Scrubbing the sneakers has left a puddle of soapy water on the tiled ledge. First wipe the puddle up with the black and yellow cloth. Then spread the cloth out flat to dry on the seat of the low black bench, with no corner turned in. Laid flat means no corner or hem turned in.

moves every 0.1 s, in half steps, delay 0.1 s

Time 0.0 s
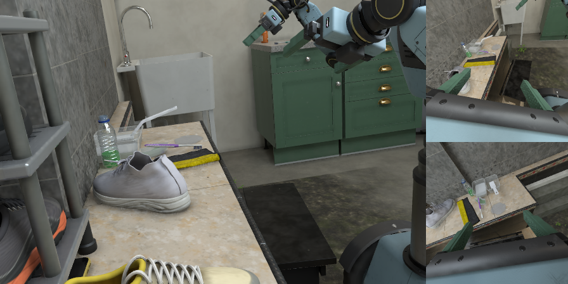C517 R524519582421561499502504600110e614538610 L545522442456543579588538528110e606549358

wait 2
R496504499499498498500
R490512497499494496500e492504496
R485518493498492494500e487508494
R480526490500488494500e482510491
R472534486499484492500e480512492
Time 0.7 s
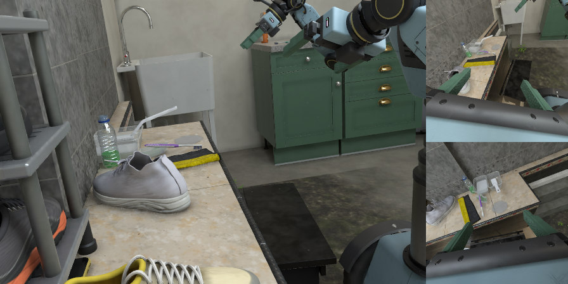C517 R522522581423564495498505600110e612538609 L545522442456543579588538528110e606549358

R466542482499480490500e475512490
R464546475498476488500e470512487
R462550469498474488500e467516484
R457554462498472488500e460514482
R455556456500468489500e457510481
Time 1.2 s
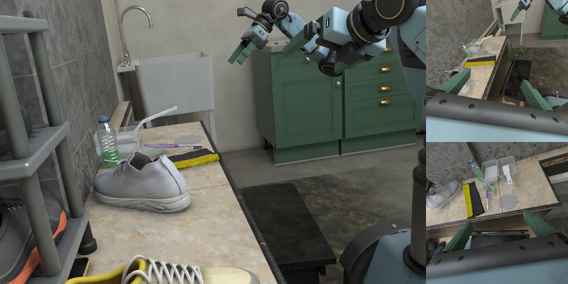C517 R513534575433571479478507597110e605542606 L545522442456543579588538528110e606549358

R454558453500466489500e455508480
R454560446501464491500
R457558443502464493500
R459556442504464492500e451498475
R461554442506464494500e450490477
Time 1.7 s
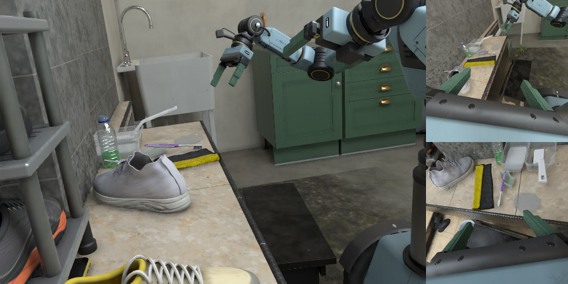C517 R501550561449577461449509585110e593544600 L545522442456543579588538528110e606549358

R464550447507464495500e452488479
R468548452508466497500e454488478
R470542456508470499500e459484478
R474536462508472499500e461482480
R477532472508474499500e464480481
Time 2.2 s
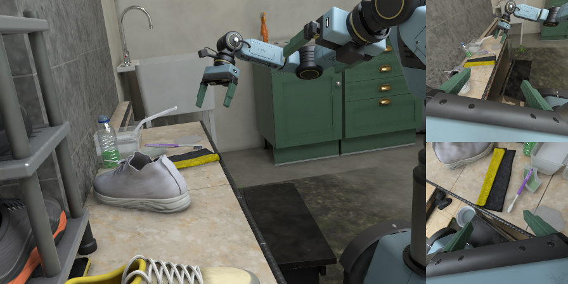C517 R492563548466582454425506566110e580540594 L544522442456543579588538528110e606549358

R479528478511478500500e469480483
R481522483509482501500e474480486
R485518488509484501500e478486486
R487514494507488502500e482486490
R490512495504492501500e487488494
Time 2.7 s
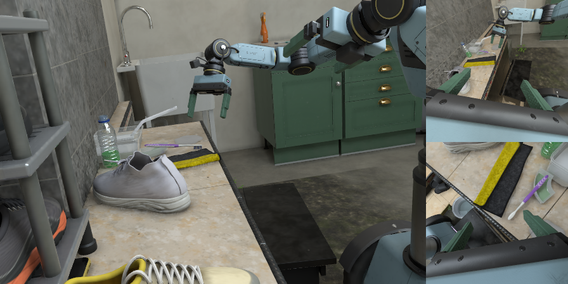C517 R487570543475586455414501551110e571535589 L545522442456543579588538528110e606549358

R493506498504494501500
hold
hold
hold
R495514493500500500482
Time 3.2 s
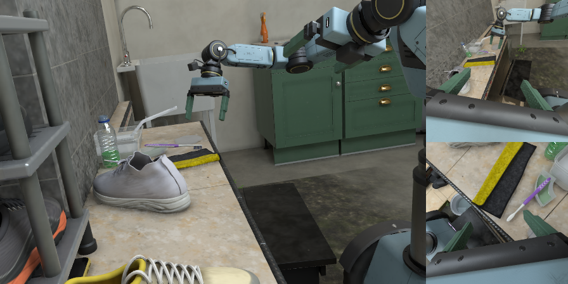C517 R486571543476587456412500548110e569534588 L545522442456543579588538528110e606549358

R492532484500502500460
R488552472500502500460
R484562467498502501460
R485564469500502500460
R487558475500502500471
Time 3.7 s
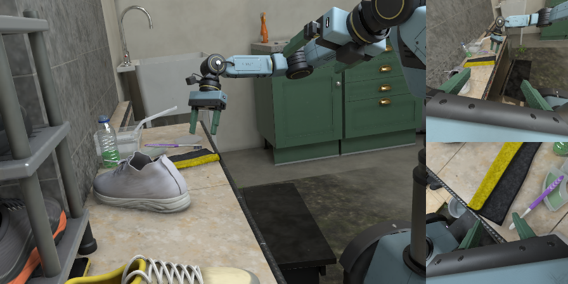C517 R483582537476586456413500549057e568538584 L545522442456543579588538528110e606549358

R492548484
R495540493
R497532497
R499526496
R499516498
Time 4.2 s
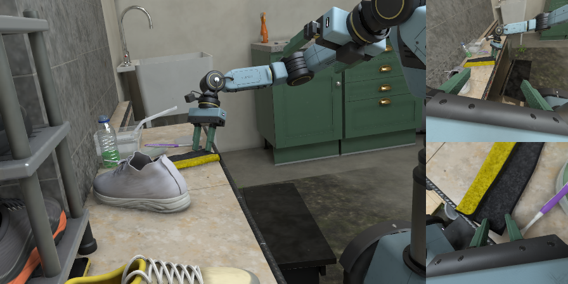C517 R481593533475586456413500549036e566542579 L545522442456543579588538528110e606549358

hold
hold
R502510499502500499490
R502508499502500499490
R501508502502500499490
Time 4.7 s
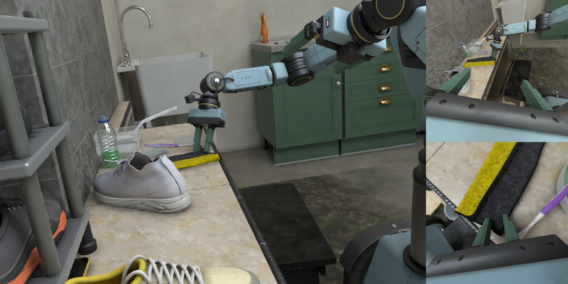C517 R481594533475586456413500549026e566543578 L545522442456543579588538528110e606549358

R500508500
hold
hold
R503508501499500498491
hold
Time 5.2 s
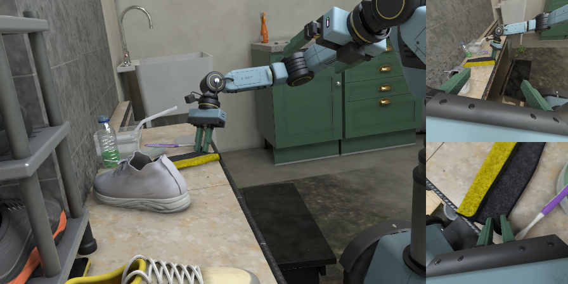C517 R481594533475586456413500549011e566543578 L545522442456543579588538528110e606549358

R501506502
hold
hold
hold
R503504501
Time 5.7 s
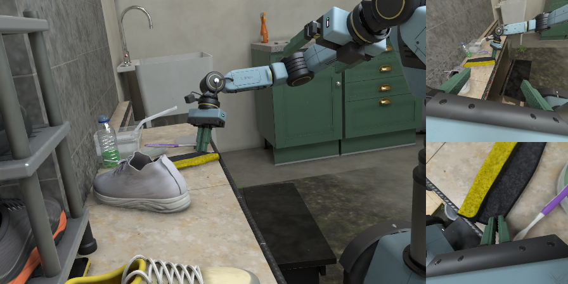C517 R481593533475586456413500549008e566543578 L545522442456543579588538528110e606549358

hold
R501502502
R501502502502500499495
hold
hold
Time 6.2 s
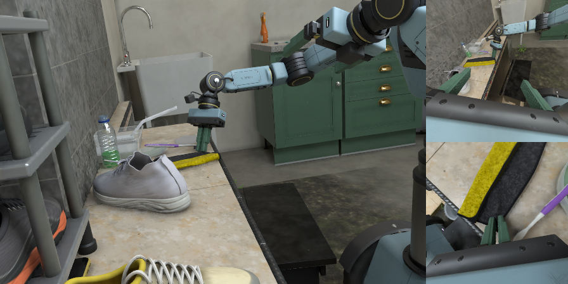C517 R481593533475586456413500549004e566543578 L545522442456543579588538528110e606549358

R501502502500500500500
hold
hold
R503486501
R503466501
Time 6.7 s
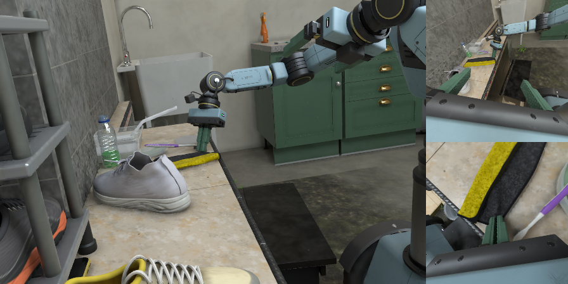C517 R481593533475586456413500549004e566543579 L545522442456543579588538528110e606549358

R500438500
R500416500
R505402502500502500500
R510394503500506500500
R517392507500512500500
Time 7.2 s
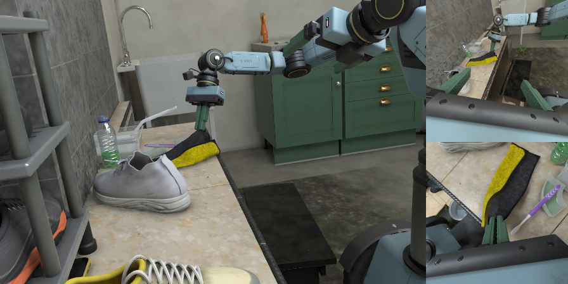C517 R482573534474586457414500551004e565536582 L544522442456543579588538528110e606549358

R525394510501520497500
R534398513501528497500
R539402516501532497500
R545406518499536498500
R546408518499536498500
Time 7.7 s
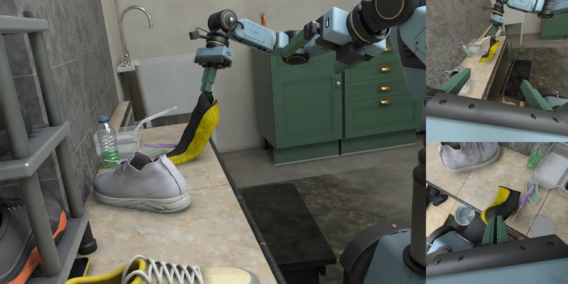C517 R490546537466587465428500569004e568526590 L545522442456543579588538528110e606549358

R547408520501538497500
R547410520501538497500
R542418523501538497500
R536432530501538497500
R528456537499538498500
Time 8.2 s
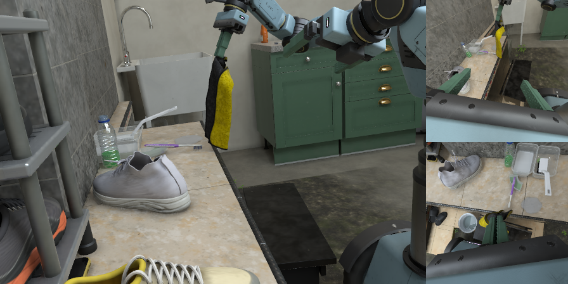C517 R502522543457588479456500590003e571516596 L545522442456543579588538528110e606549358

R518480545499536498500
R506504555499538498500
R498528562499538498500
R493556566502534499500
R491578567502530499500
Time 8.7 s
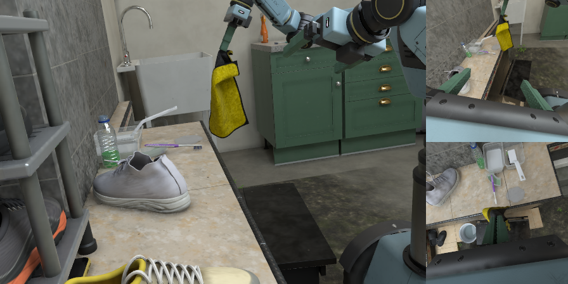C517 R505522557453588494489501599003e576514600 L545522442456543579588538528110e606549358

R492592556500522500500
R492598545500514500500
R495602534
R495604527501504502500
R495600523
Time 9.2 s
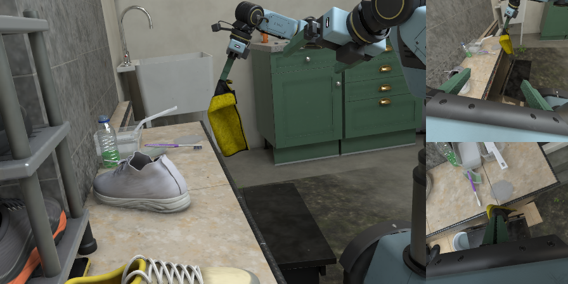C517 R503548569453588502503500600003e588517607 L545522442456543579588538528110e606549358

R496588520
R497566516
R499544509
R499522504
hold
